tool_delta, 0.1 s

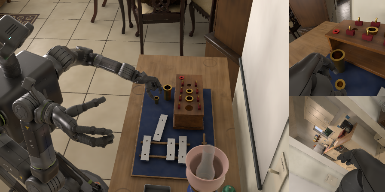R -131 603 571, 97 -2 22, 23 7 -97, 96, tips 15 -12 123, 21 106 124, 4 106 125, -13 107 122, -28 104 102. L 10 1157 1243, 32 90 -30, -68 0 -73, 24, tips 15 -19 124, 15 -74 126, 6 -43 74, -10 -40 66, -21 -39 60. Base. Camera 1233, -3 68 73, 100 5 0

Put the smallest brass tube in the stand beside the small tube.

R500500500500500500500 L493501513501500500499t500501500i500501500m499500500r500500500l500501500 B500500500
